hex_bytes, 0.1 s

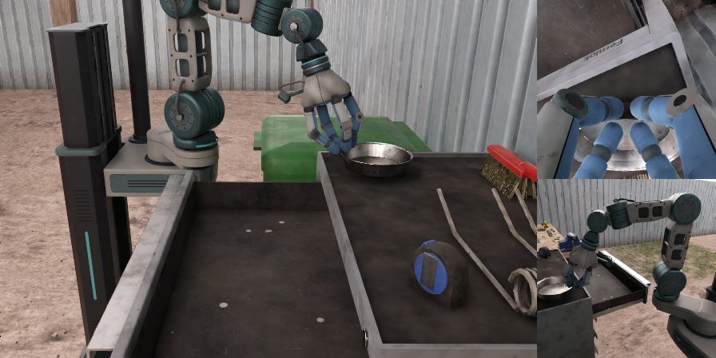R 161 329 1059, 34 92 -17, 90 -28 32, 17, tips 0 -17 158, 19 0 158, 0 19 158, -19 0 158. Camera 1339, 0 36 93, 100 -1 0

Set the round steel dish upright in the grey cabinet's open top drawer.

7FC7FC842800800800FCF80084F7D37A08007BA80079A7BA8668007BA
